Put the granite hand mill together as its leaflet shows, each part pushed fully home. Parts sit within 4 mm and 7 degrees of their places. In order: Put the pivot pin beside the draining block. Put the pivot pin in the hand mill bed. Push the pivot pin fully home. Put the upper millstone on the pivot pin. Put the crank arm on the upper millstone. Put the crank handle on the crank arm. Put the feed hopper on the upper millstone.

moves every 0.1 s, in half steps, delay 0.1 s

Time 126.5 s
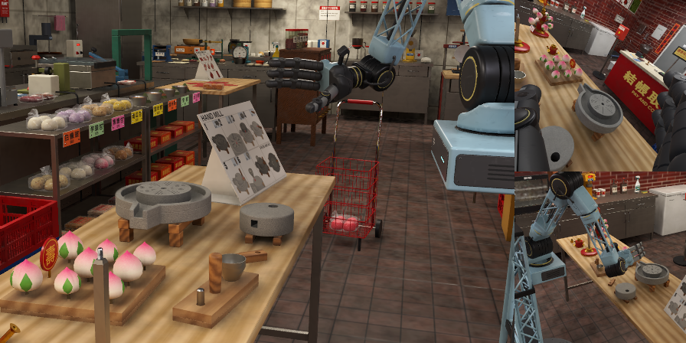C513 R523540668415514449448461576152t500408676i530590678m500590678r470590678e618428664

hold
Ri500503499r500503499
Ri500513494r500513494
Ri500520490r500520490
Ri500527483r500527483
Ri500521485r500521485
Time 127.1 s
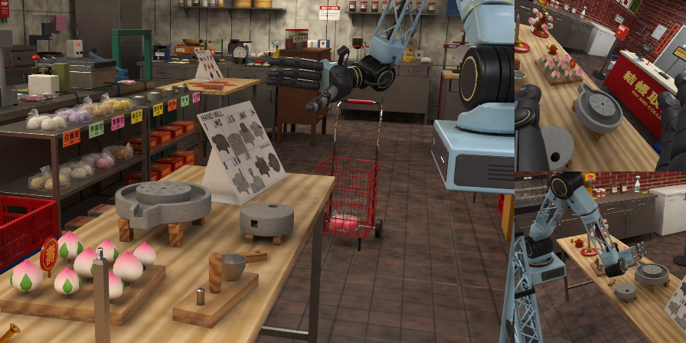C513 R523540668415514449448461576152t500408676i530606671m500590678r470606671e618428664

Ri500514489r500514489
Ri500507494r500507494
hold
hold
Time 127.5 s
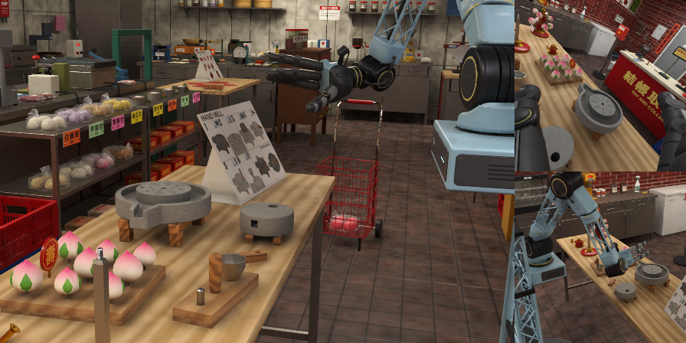C513 R522540668415514449448461576152t500407676i530624657m500590678r470624657e618428664

R498500490501500497500t500504500m500497500
R491500473500498496500t500507500m500493500
R483498449502496490500t500510500m500490500
R476498428503496488500t500510499m500490499
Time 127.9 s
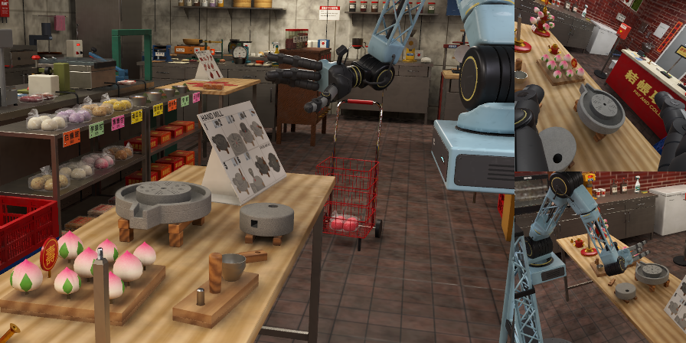C513 R521540663416517448446463575145t500415676i530625657m500583679r470625657e616426661

R469498407506494482500t500509499m500490499
R466500388507492480500t500508500m500490500
R459500378508492477500t500507500m500490500
R460500374510492476500t500506500m500489500
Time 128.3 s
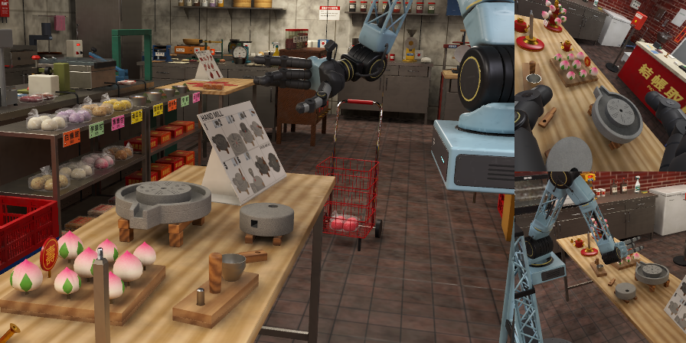C513 R514541642422530445438468571121t500425676i530625657m500570678r470625657e610417647

R459500372510492476500t500507500m500489500
R459500372510492476500t500507500m500489500
R459500372510492478500t500508499m500489500
R460500374510490478500t500509499m500489500
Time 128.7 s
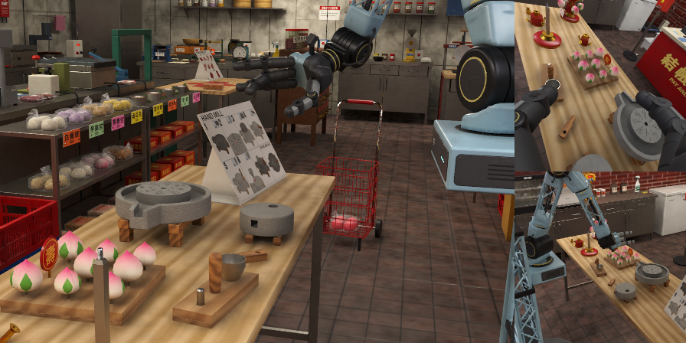C513 R505541615431545444429474566100t500433676i530625657m500556678r470625657e604409628

R460500374510490478500t500509500m500489500
R458500375512492477500t500509500m500489500
R458500374513492479500t500509500m500488500
R457500373513492479500t500509500m500488500
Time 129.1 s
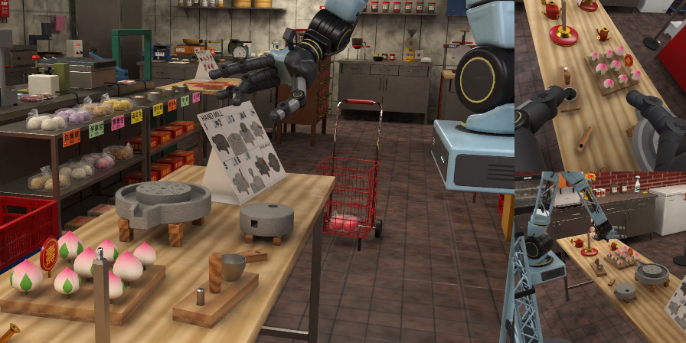C513 R497542589443560444422481559076t500443676i530625657m500542678r470625657e600405613

R458502375513492479500t500509500m500488500e481496460
R458502374514492481500t500510500m500488500e477500471
R462500384515492483500t500511500m500495500e471504482
R466500399512494486500t500512500m500495500
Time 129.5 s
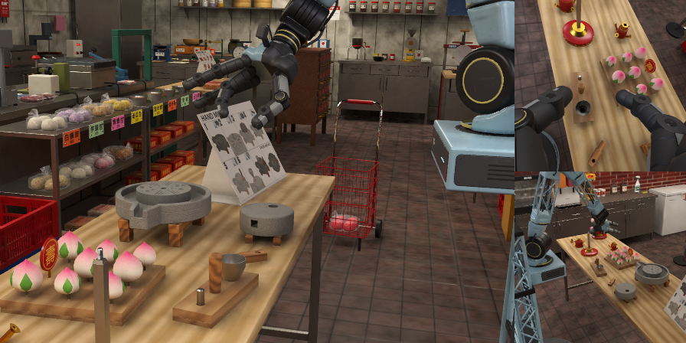C513 R489542564455572447416487553052t500454676i530625657m500529678r470625657e595404606

R470500413510494487500t500512500m500496500
R474502418510494487500t500512500e459510489
R471502417510494487500t500512500e456512493
R471504417510496487500t500506498i500498502m500489497r500498502e451514488
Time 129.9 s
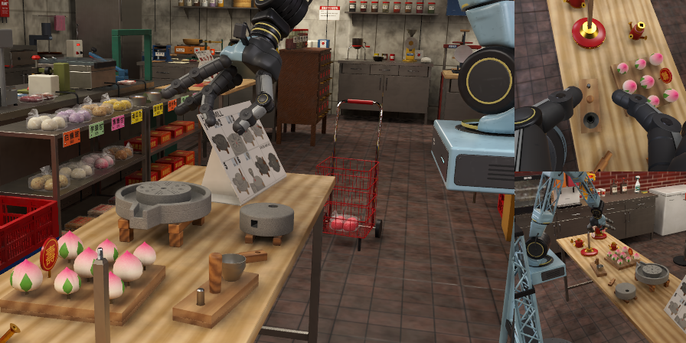C513 R483543546464579450413491548035t500467676i530625657m500526678r470625657e587406604

R473504420511496489500t500501500i500501500m500500501r500501500e451514475
R474504424511496489500t500502500m500502500e451514471
R479506439508498492500m500505501e460512471
R486506461504498494500t500503500i500499500r500499500
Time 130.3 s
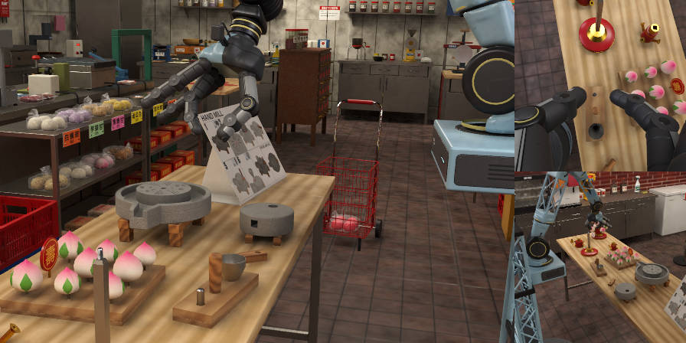C513 R479544531472584455411495546031t500470676i530625657m500524678r470625657e579408600

R493504479
R498500494502500499500i500502498r500502498
Ri500503497r500503497
Ri500503497r500503497
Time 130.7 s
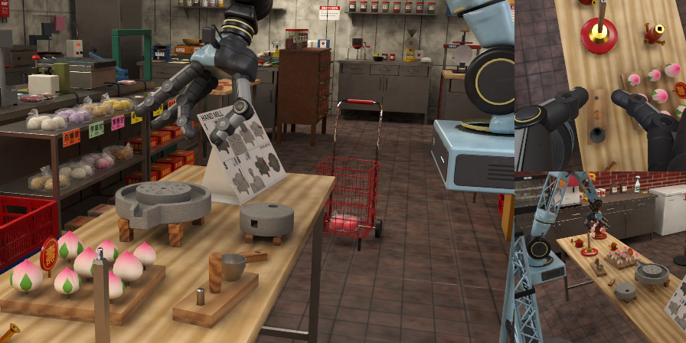C513 R477545528473586456411496545030t500472675i530621660m500525678r470621660e575410596

Ri500505496r500505496
R500504500i500503497r500503497
R500512500e499514503
R500524500i500505496r500505496e501526502
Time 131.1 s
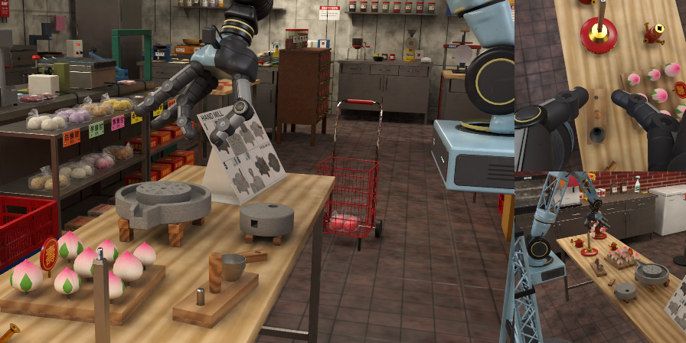C513 R477546528473586456411495545030t500472675i530620661m500525678r470620661e575410597

R501534502i500503497r500503497e503538501
R502542499e500542500
R502552499i500505496r500505496e494548502
R500554500i500505496r500503497e493548503
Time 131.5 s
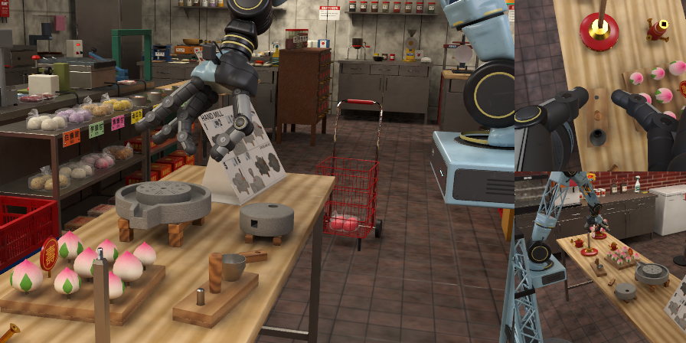C513 R478554528473586456411496545030t500472675i530620661m500525678r470620661e574419597

R498548501r500505496e496546502
R500544500r500505496e500544500
R500544500e502544499
R500544500r500502498e500544500
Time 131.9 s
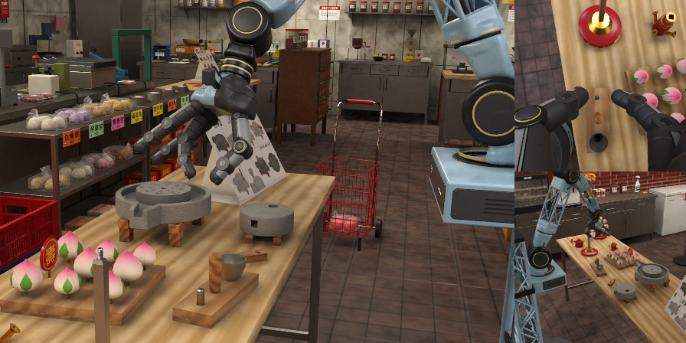C513 R478564528473586456411496545030t500472675i530624657m500525678r470624657e574428597

R500544500e498544501
R500542500e500542500
R500542500e502542499
R500542500e502544499
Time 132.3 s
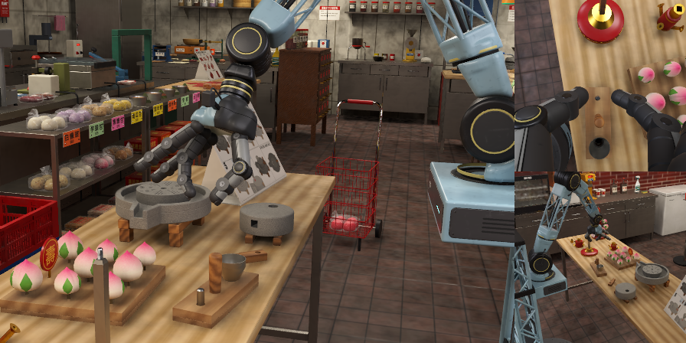C513 R477573528473586456411496545030t500472675i530624657m500525678r470625657e574437597

R500544500e500544500
R500542500e502544499
R500544500e500544500
R500544500e500544500
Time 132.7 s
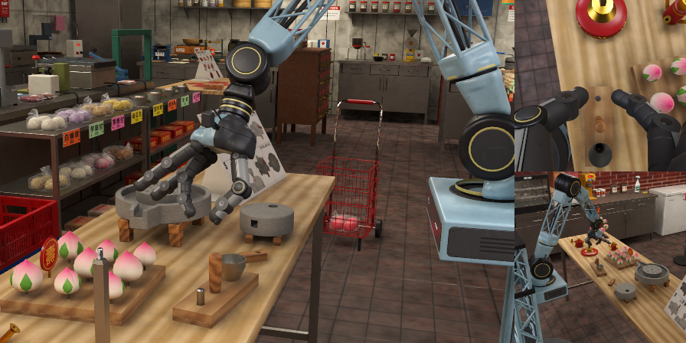C513 R477582528473586456411495545030t500472675i530624657m500525678r470625657e574446597

R501544502e500544500
R500542500e502544499
R502544499e502544499
R500544500e500544500
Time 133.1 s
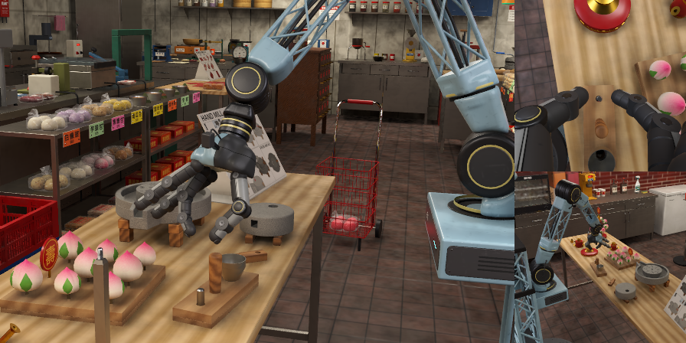C513 R477591528473586456411496545030t500472675i530624657m500525678r470625657e574455597

R500544500e500544500
R500536500e506542498
R500528500e509536496
R501516502e508522499
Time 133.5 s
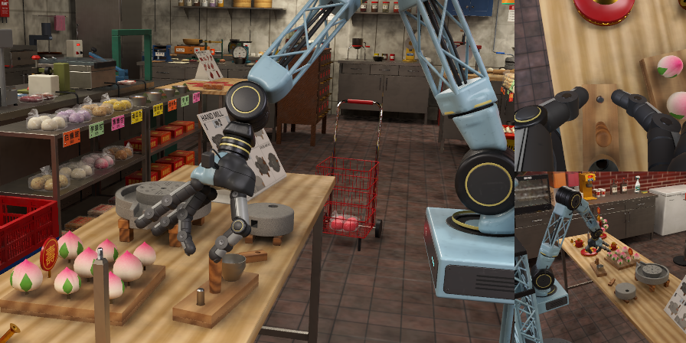C513 R477599527473586456411496545030t500472675i530624657m500525678r470625657e575464597

R501506502e502508499
hold
hold
hold
